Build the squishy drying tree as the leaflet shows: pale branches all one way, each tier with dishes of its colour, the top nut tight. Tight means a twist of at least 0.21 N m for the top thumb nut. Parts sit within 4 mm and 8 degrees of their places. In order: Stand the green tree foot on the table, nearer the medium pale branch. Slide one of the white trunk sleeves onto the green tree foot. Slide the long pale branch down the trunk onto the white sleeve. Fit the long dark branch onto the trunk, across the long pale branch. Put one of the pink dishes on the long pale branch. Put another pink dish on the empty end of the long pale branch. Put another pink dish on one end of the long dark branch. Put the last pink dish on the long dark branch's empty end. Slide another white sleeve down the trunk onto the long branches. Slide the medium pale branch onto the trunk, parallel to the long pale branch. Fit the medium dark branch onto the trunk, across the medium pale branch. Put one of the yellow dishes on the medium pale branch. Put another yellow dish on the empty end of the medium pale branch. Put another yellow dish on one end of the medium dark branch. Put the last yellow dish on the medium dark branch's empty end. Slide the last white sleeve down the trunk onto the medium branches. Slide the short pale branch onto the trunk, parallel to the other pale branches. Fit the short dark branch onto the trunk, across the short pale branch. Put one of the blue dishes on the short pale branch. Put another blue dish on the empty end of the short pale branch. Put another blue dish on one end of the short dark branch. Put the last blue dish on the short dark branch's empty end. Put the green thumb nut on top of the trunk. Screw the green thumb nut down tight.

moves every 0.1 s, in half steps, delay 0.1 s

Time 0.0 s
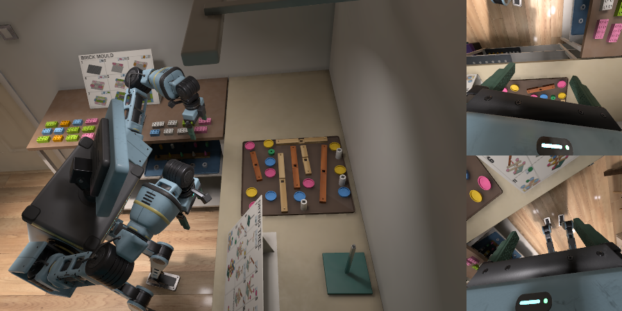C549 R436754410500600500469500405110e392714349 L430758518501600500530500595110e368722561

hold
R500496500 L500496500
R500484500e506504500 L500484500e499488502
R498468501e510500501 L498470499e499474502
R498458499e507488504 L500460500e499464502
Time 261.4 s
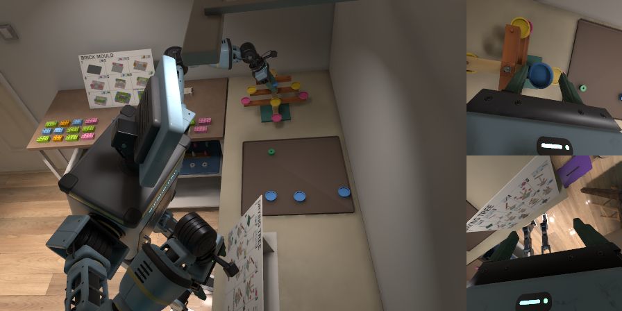C549 R461721342500600500461500408110e404690297 L515761582550587498497500400066e413705564

L500486500e498502502
L500472502502496500500e498498500
L502462502502488502500
L502460502501482506500
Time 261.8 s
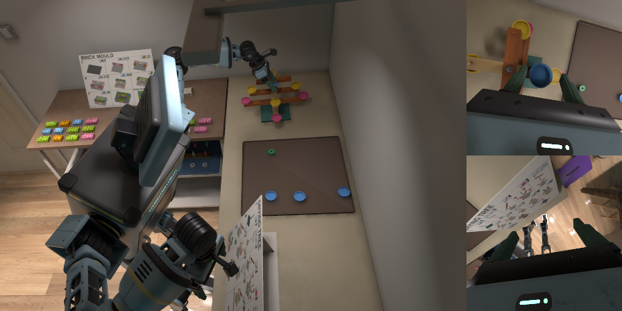C549 R461721342500600500461500408110e404690297 L515758582550587499499500400066e413705564

L501464504500474508500
L501476506498466510500
L501486506498462512500
L499492506498462512500
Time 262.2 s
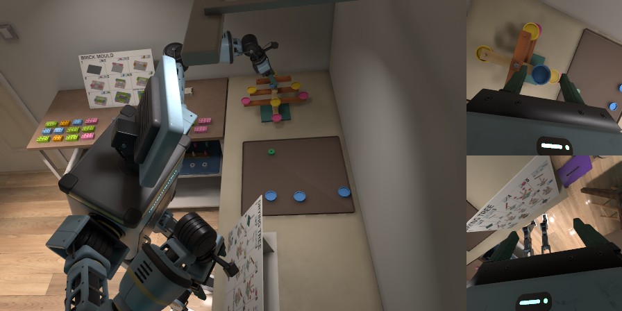C549 R461721342500600500461500408110e404690297 L515751583544589508517500402066e415699563

L499494504498464510500
L499496504498464510500
L499498504496462509500e525492497
L497498504496462509500
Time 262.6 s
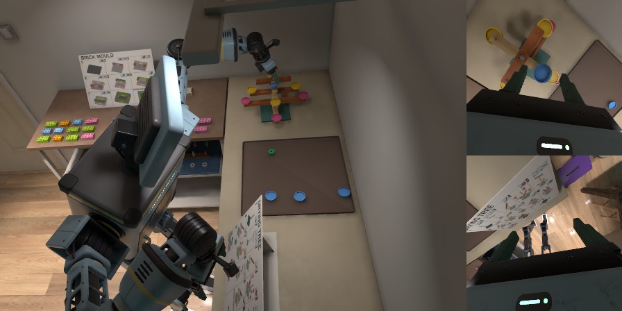C549 R461721342500600500461500408110e404690297 L515749584533593516544500410066e421695561

L497500504494464507500
L498502502494464507500
L498500502494462507500
L498500500492462509500
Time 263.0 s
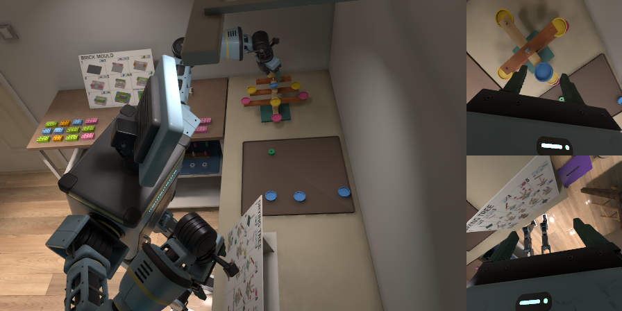C549 R461721342500600500461500408110e404690297 L514749584522595520567500426066e426694560

L498502500493464507500
L498504500493464507500e525510499
L498502500491462506500
L500502500491462504500
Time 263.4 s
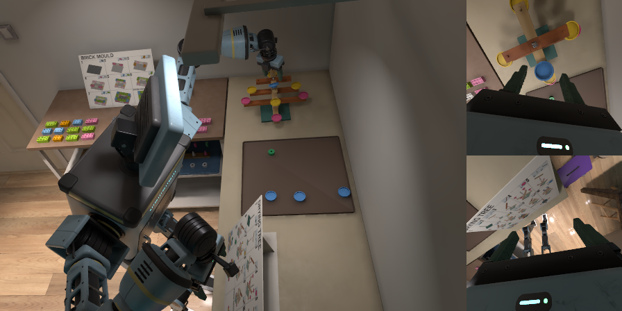C549 R461721342500600500461500408110e404690297 L514750584511598518585500448066e432694560

L500502500491464502500
L498504498491464502500
L498504498491464502500
L500504498491466502500
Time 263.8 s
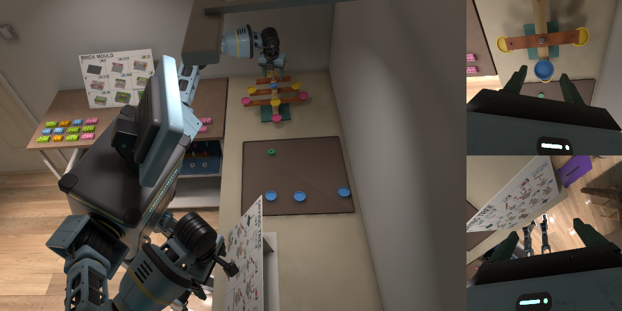C549 R461721342500600500461500408110e404690297 L514750584504599513596499474066e436696559

L502502500493470503500
L500502498494476501500
L500502498494482499500
L500500500496488499500
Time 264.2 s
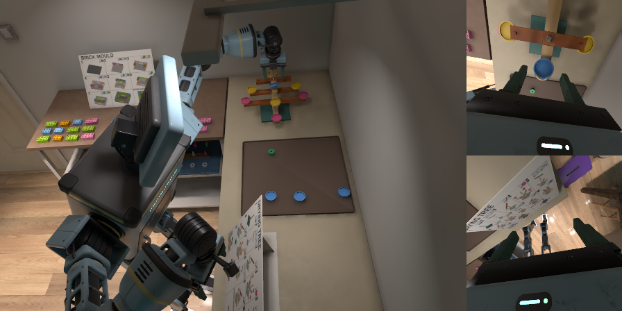C549 R461721342500600500461500408110e404690297 L514751583500600507600500496066e439697559

L500500500498492502500
hold
hold
L500500500
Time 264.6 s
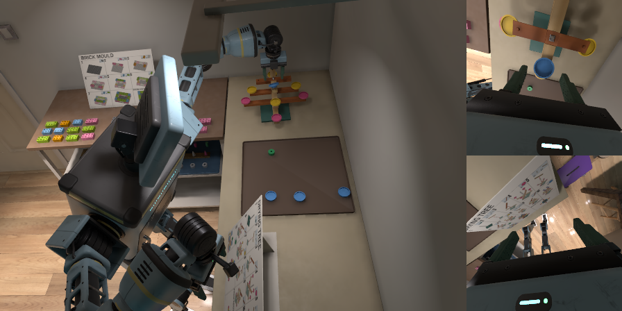C549 R461721342500600500461500408110e404690297 L514751583500600505600500503066e440698559

hold
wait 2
L500512498
L501526496498500500500
L501538496496500499500
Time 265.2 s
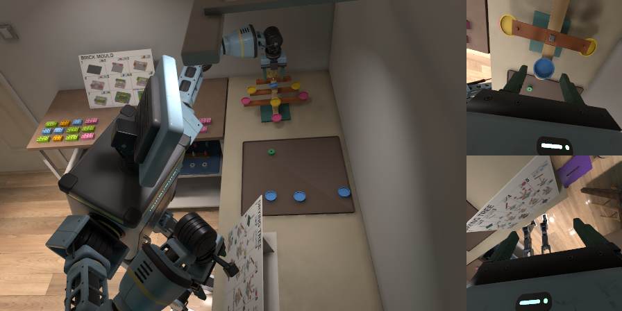C549 R461721342500600500461500408110e404690297 L514753583500600505600500503066e440698559

L500540498496500499500
L500532498
L500518498
L500508500
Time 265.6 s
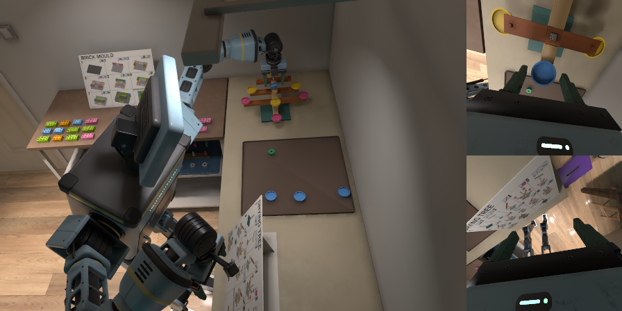C549 R461721342500600500461500408110e404690297 L514760583500600503600500503066e440700560

Le502506502
hold
L500500500500500500473
hold
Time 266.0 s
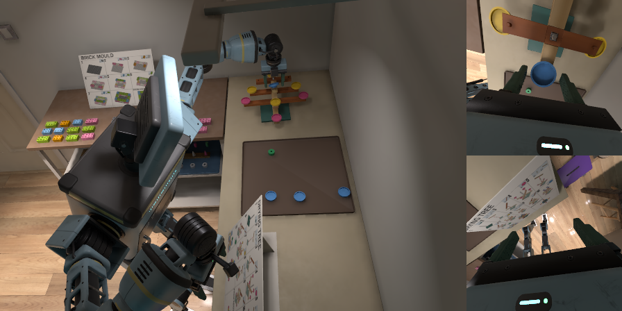C549 R461721342500600500461500408110e404690297 L514761583500600503600500503065e440701560

hold
hold
hold
hold
L500488500504500501500
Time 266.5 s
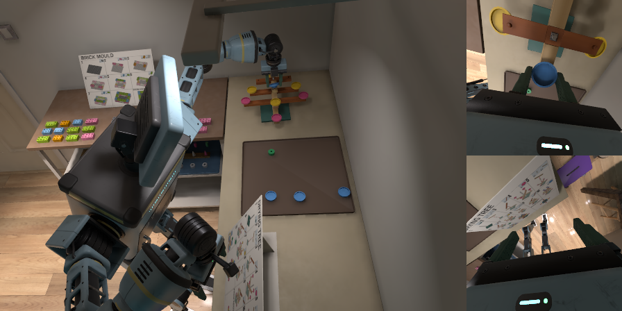C549 R461721342500600500461500408110e404690297 L514761583500600503600500503047e440701560

L500478498508500500500
L502474490518500500500
L504474482528500502500
L505480475535500501500
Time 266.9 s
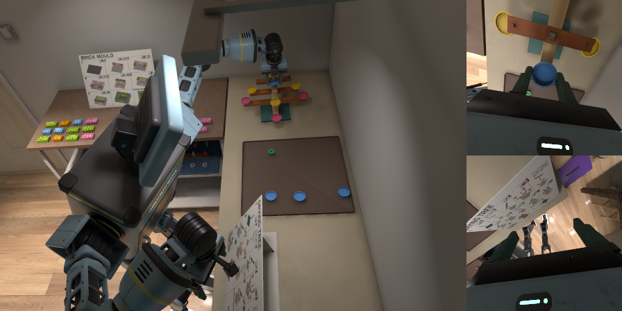C549 R461721342500600500461500408110e404690297 L514756581500599513600500503047e439698559

L506488469536500501500e502478492
L507494467535502501500
L509498467531502500500
L508502473524500501500
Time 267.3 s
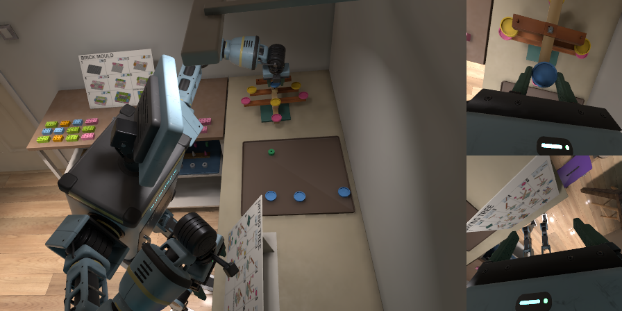C549 R461721342500600500461500408110e404690297 L516754575499592538600500502047e440693557

L506502479520500500500
L503502484512500500500
L502502492506500499500
L501500496
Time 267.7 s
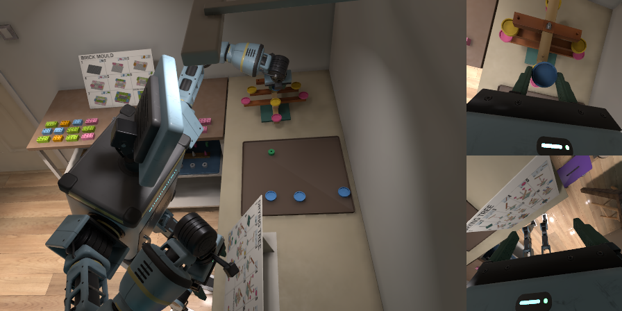C549 R461721342500600500461500408110e404690297 L517754570499587550600500503047e443692556

L500500500502500500500
L500500500
hold
hold
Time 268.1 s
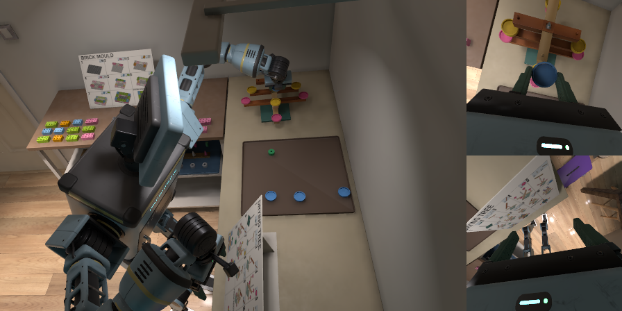C549 R461721342500600500461500408110e404690297 L517754570499586551600500503047e443692556

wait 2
L497500514
L494500529
L489500543
L488504549
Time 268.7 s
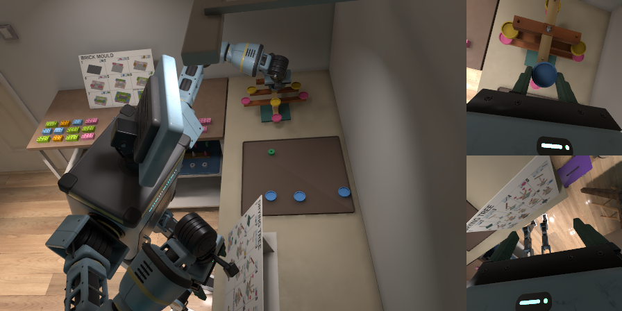C549 R461721342500600500461500408110e404690297 L516755573499586551600500503047e442691556

L490510539
L494518521
L498518508
L500516502
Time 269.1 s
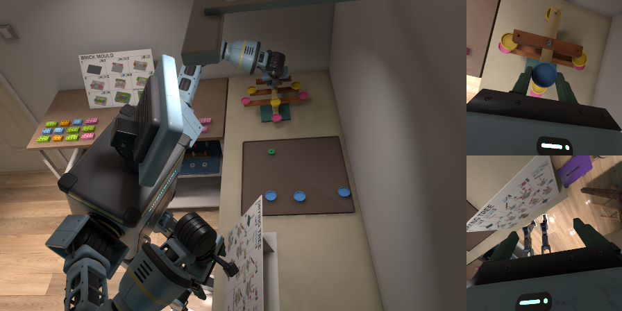C549 R461721342500600500461500408110e404690297 L514757581499586551600500503047e440691556

L500514500
L500514498
L500514500500500502500
L500514500
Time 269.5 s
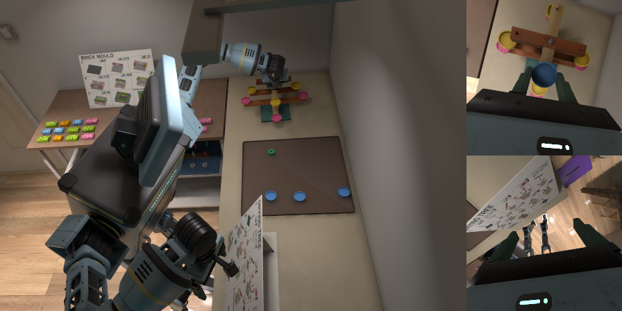C549 R461721342500600500461500408110e404690297 L514760581499586551600500503047e441692557

hold
hold
hold
L500500500500500500515
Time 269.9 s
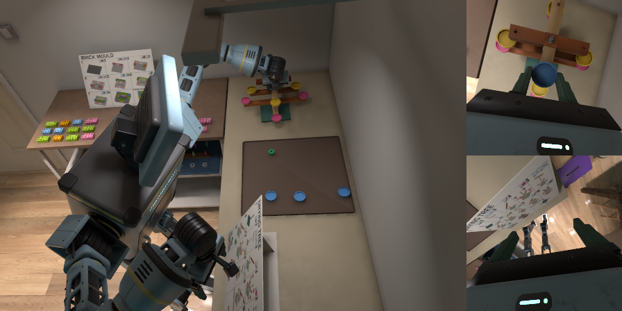C549 R461721342500600500461500408110e404690297 L514762581498586551600500503047e442693557

hold
hold
hold
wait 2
L500488492
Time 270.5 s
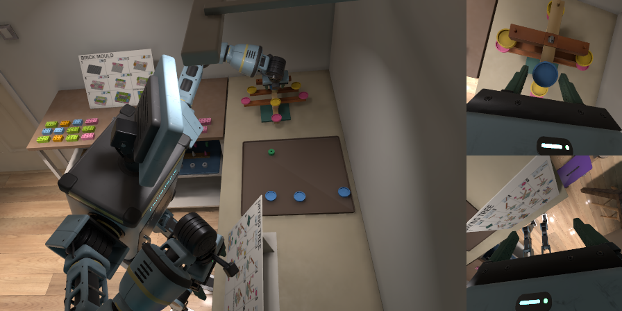C549 R461721342500600500461500408110e404690297 L514762581498586551600500503062e442693557

L502474482
L506466469500506500500
L511470455498514500500
L520486443498522500500
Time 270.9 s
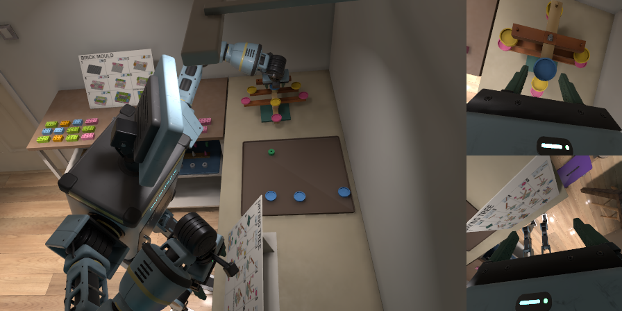C549 R461721342500600500461500408110e404690297 L515757577499586551600500501062e441691556

L528502432498532500500
L532516425496538501500
L532524421496538501500
L530528420498538502500
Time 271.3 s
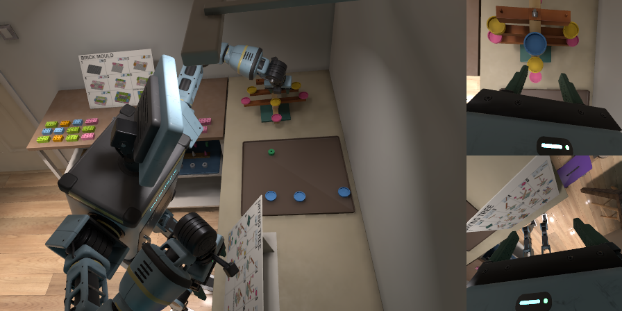C549 R461721342500600500461500408110e404690297 L520757563510587548598500479062e442691556

L531530418498538500500
L529532416498538500500
L528534412498540500500
L527536409498540500500
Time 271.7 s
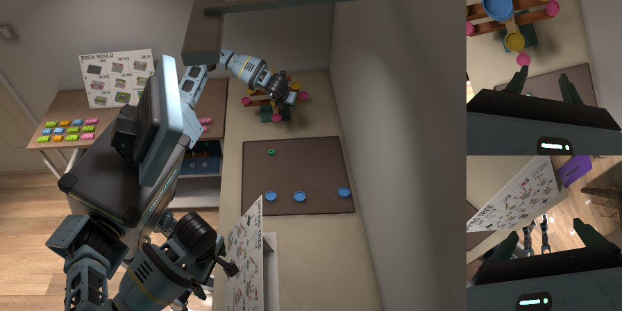C549 R461721342500600500461500408110e404690297 L527763545523587543588500452062e447698557

L525538407498538500500
L523538405500538500500
L519540404500538500500e535656491
L516542401500538500500e534650474
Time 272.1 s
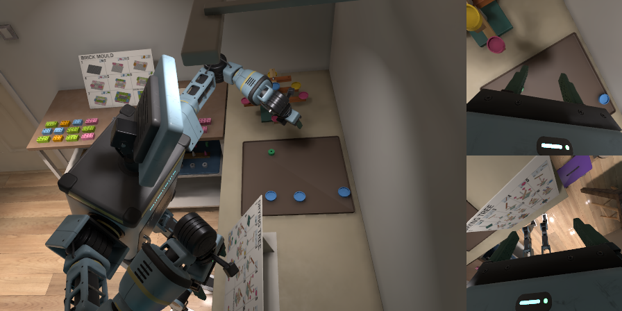C549 R461721342500600500461500408110e404690297 L532771525534588534570500428062e455716557

L516540393500538498500
L512542392500538498500
L505548393500538500500
L501548394500538498500
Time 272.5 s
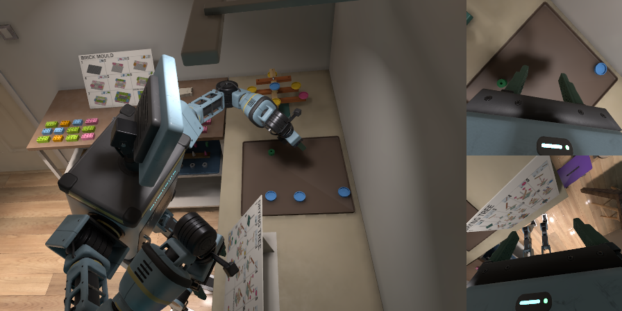C549 R461721342500600500461500408110e404690297 L535780503543587523547500412062e463744549

L499548394498538498500
L494548397498538498500
L491546404500536498500
L490540416500532500500
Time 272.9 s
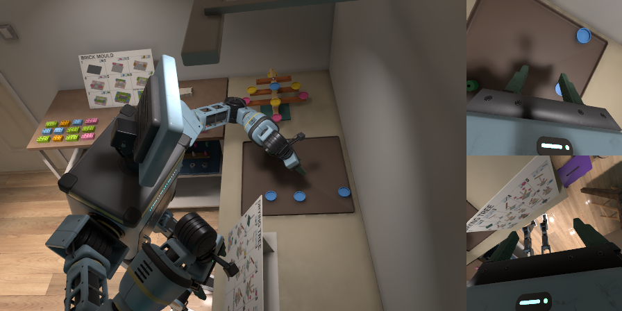C549 R461721342500600500461500408110e404690297 L535791480548587510520500402062e468757539

L491534433498526500500
L493526452498518500500
L494518468500512500500
L498508481500508500500
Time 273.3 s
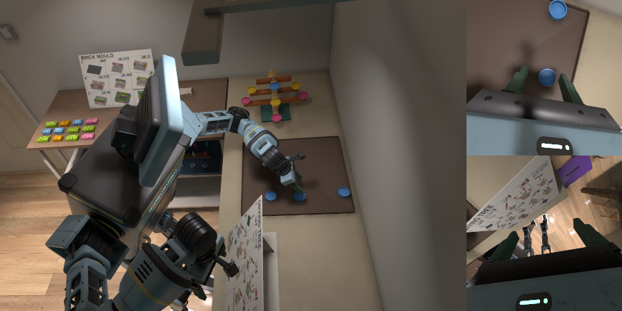C549 R461721342500600500461500408110e404690297 L533798465550587501501500400062e470764532

L498504491
hold
hold
hold
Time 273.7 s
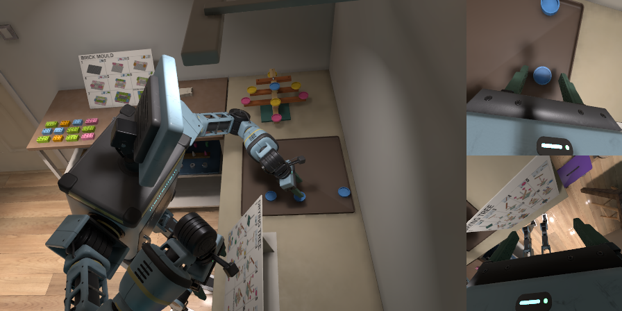C549 R461721342500600500461500408110e404690297 L533799463550587499497500400062e470765531

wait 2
L498514498
L496530497
L496548497
L498556498
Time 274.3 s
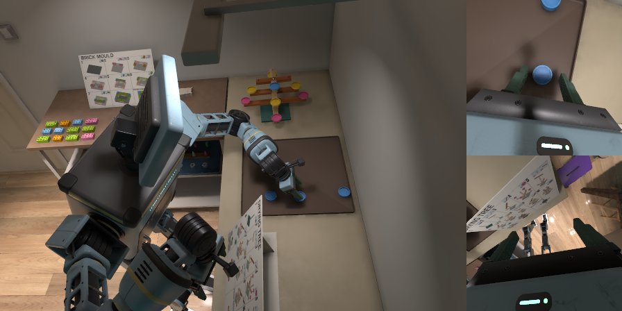C549 R461721342500600500461500408110e404690297 L532804462550587499498500400062e469766530

L498552498
L498536500
L498520500
L500508500
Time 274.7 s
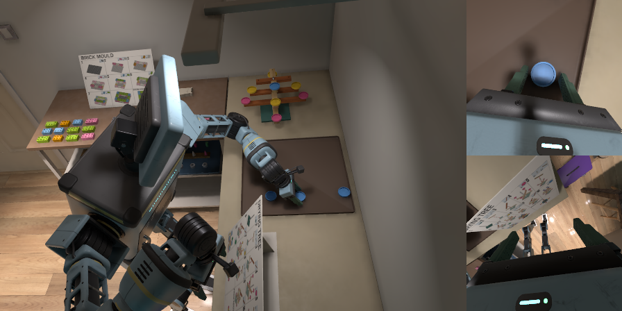C549 R461721342500600500461500408110e404690297 L532814462550587499498500400062e467770530

hold
hold
L500500500500500500477
hold
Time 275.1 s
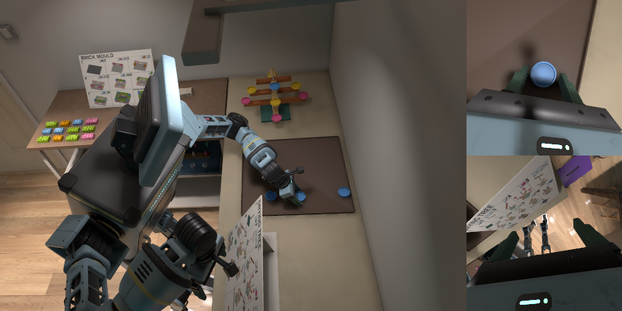C549 R461721342500600500461500408110e404690297 L532814462550587499498500400061e467770530

hold
hold
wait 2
L500486500
L502468502
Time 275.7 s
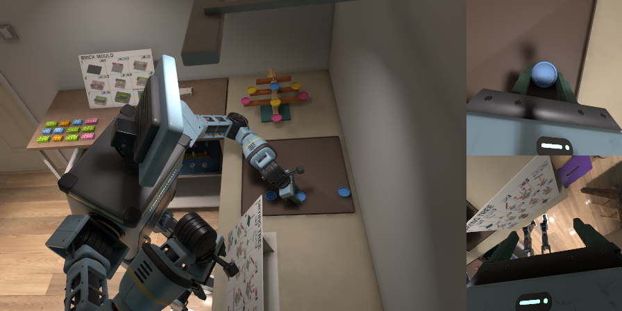C549 R461721342500600500461500408110e404690297 L532814462550587499498500400047e467770530

L505442517
L509424535500498500500
L515422558500494502500
L517428577500490502500
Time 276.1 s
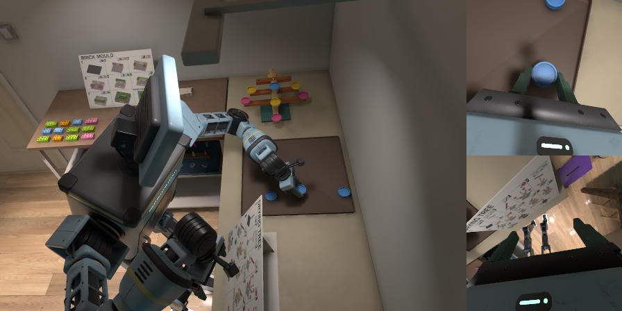C549 R461721342500600500461500408110e404690297 L533803466550586499498500400047e468765533

L517434589500490502500
L513440597500488502500e480418559
L512444600500486502500
L510446602502484502500
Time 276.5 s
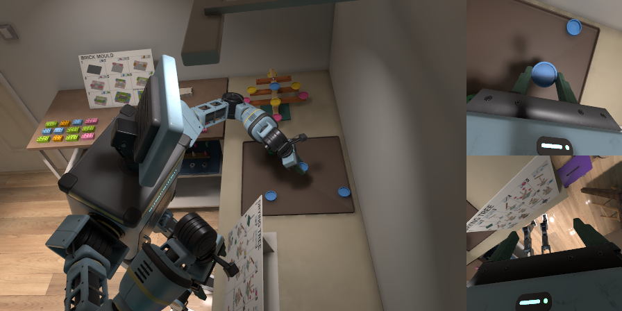C549 R461721342500600500461500408110e404690297 L536788484549587503506500400047e465750545

L508448604502484502500
L505450605500482502500
L501452604500480502500
L499452606500480500500e455352511
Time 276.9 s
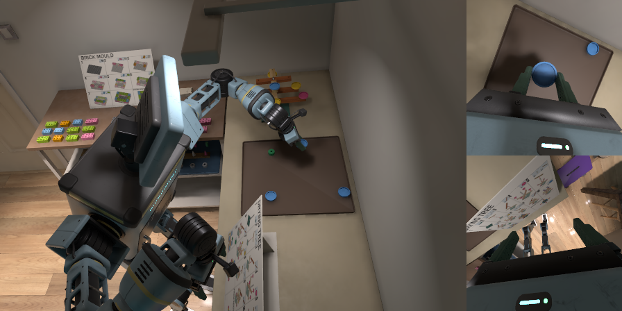C549 R461721342500600500461500408110e404690297 L538776507547588509518500402047e457726556

L497452607500480500500
L492454609500478500500
L488458610502476502500
L486460609502474502500
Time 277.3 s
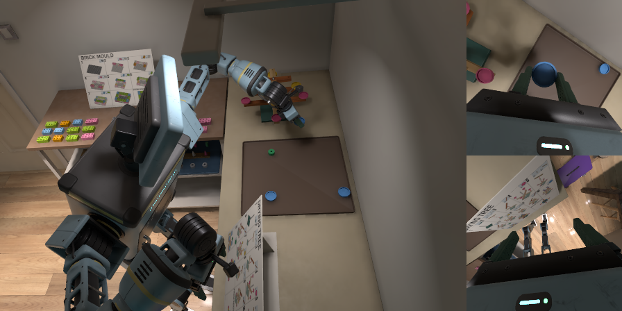C549 R461721342500600500461500408110e404690297 L537766529545588515533500405047e447699557

L482462609500474500500
L480464608500474500500
L476466609502474500500
L472472609502472500500
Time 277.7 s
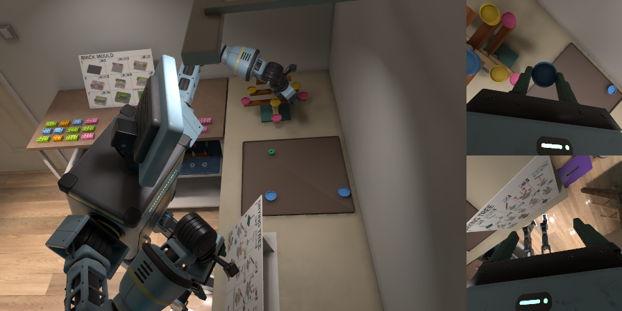C549 R461721342500600500461500408110e404690297 L534758553541588523550499414047e438689556

L466476607502470498500e471488500
L462480607502470498500
L456484607502470500500
L452490605502470500500
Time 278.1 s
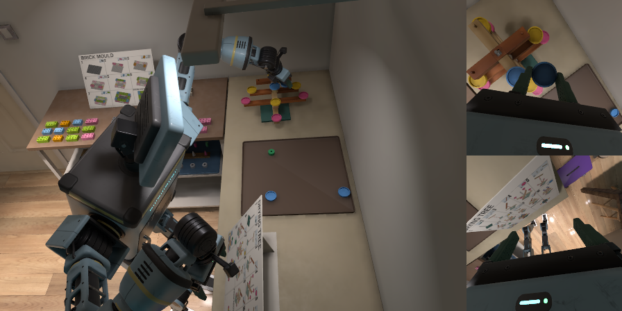C549 R461721342500600500461500408110e404690297 L526752577536588533568500426047e432686556

L450502596502474498500
L452510584502478498500
L458512567502482498500
L465514550502486500500
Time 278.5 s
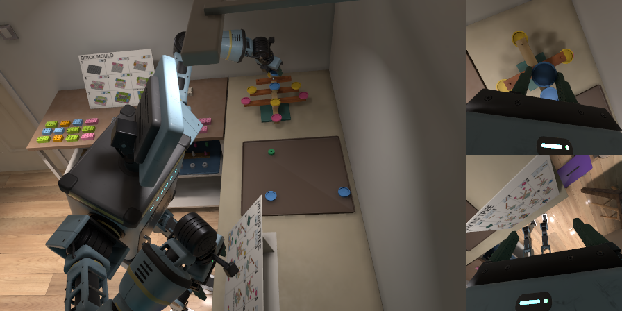C549 R461721342500600500461500408110e404690297 L516752598529587540581500441047e428685557

L475512532502490500500
L486510520
L494506509
hold
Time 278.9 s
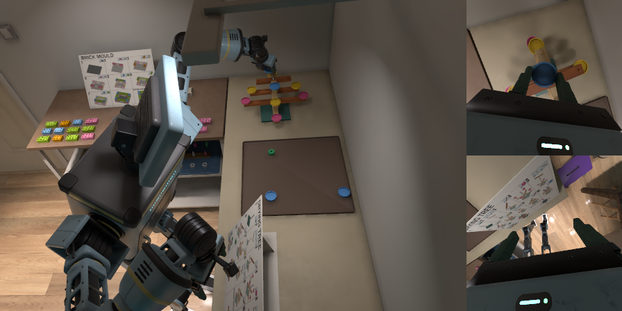C549 R461721342500600500461500408110e404690297 L510755606526587543585500448047e427686557

hold
hold
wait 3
L503500513
L509500526
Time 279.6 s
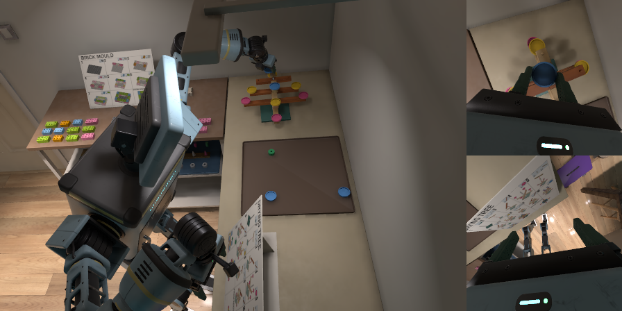C549 R461721342500600500461500408110e404690297 L510755606526587543585500448047e427686557

L516500542
L519500549e524538513
L514508540
L509514524
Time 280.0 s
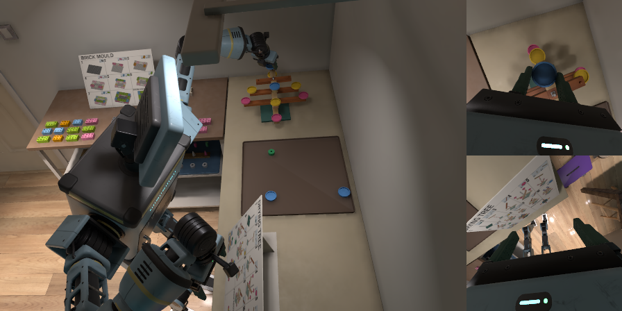C549 R461721342500600500461500408110e404690297 L513755614526587542585500448047e431691559

L504514511
L502512502
L500514500
L498516500
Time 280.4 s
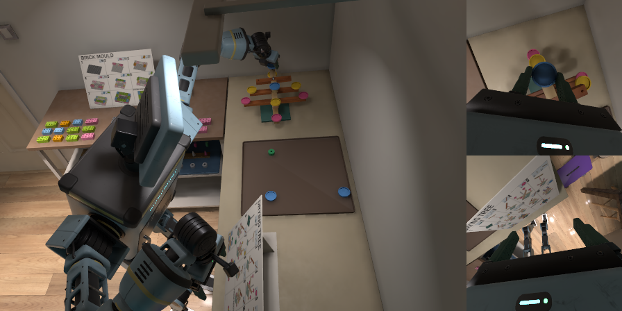C549 R461721342500600500461500408110e404690297 L514758618526587543585500448047e433695560

L498516500
L500512500
L500508500
hold
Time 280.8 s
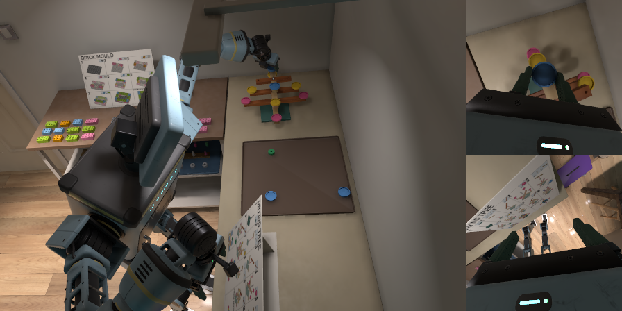C549 R461721342500600500461500408110e404690297 L514761617526587543585500448047e433695560

hold
hold
L500498498
L500498498498500500515
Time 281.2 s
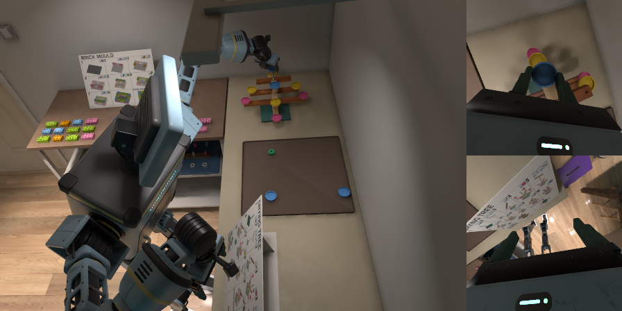C549 R461721342500600500461500408110e404690297 L514762618526586543585500448047e433695560

hold
L500500500500500500500
hold
hold
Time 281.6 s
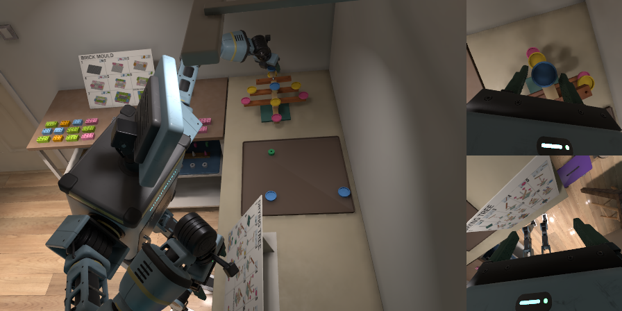C549 R461721342500600500461500408110e404690297 L514762617526587542585500448062e433695560

hold
L497488495
L495474487
L498462471500502500500
L509460455500506500500
